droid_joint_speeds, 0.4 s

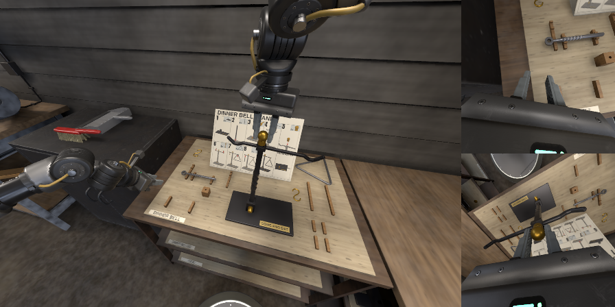R joints 142 10 -115 99 -67 48 -155, 466 -85 1167, 0 0 -100, 45 89 0, 26. L joints 63 61 -67 118 -59 -27 96, 554 315 879, 55 -25 -80, -55 -83 -12, 32. Torso joints 692. Base. Head 0 41. Camera 134 0 1396, 75 0 -66, 0 -100 0

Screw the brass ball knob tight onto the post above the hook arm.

[-0.03, 0.02, 0.04, 0.00, -0.05, -0.02, 0.27, 1.00, 0.00, 0.00, 0.00, 0.00, 0.00, 0.00, 0.00, 0.71, 0.000, 0.000, 0.000, 0.000, 0.00, 0.00]
